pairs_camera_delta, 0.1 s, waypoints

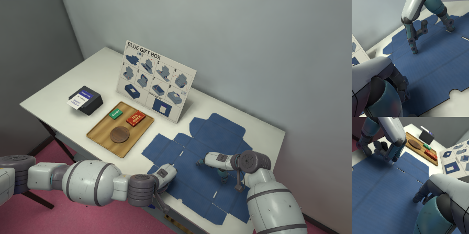R 155 247 909, -8 59 81, -81 -51 29, 82, tips 21 -14 151, 21 123 154, 8 54 93. L -40 291 879, -4 56 82, -54 68 -49, 8, tips 23 -21 135, 30 -44 90, 8 -55 93. Camera 883, 7 -60 -80

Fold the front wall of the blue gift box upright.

R: position x=+1 y=+15 z=+16 rotation rx=-0.6 ry=+0.1 rz=-0.3 grip=-15 thumb thumb_x=-2 thumb_y=+9 thumb_z=+2 index index_x=+2 index_y=-14 index_z=+3 middle middle_x=+0 middle_y=+0 middle_z=+0 | L: position x=+7 y=-19 z=-13 rotation rx=+13.1 ry=+7.0 rz=-4.1 grip=-2 thumb thumb_x=+1 thumb_y=-3 thumb_z=-2 index index_x=+0 index_y=+0 index_z=-1 middle middle_x=+0 middle_y=+0 middle_z=+1
